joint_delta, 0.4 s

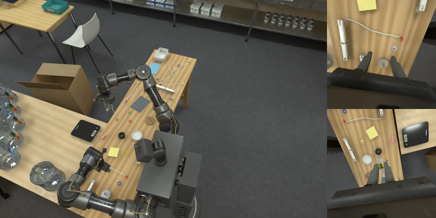R joints 141 36 -130 91 -74 44 -122, 531 -330 371, 2 17 -99, 99 -15 0, 16. L joints 109 8 -103 110 -71 15 89, 445 37 181, -1 -5 -100, -97 23 0, 52. Torso joints 736. Base. Camera -107 388 1563, 18 -55 -82, -97 -26 -4

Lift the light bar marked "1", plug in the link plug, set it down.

R500500500500500500500484
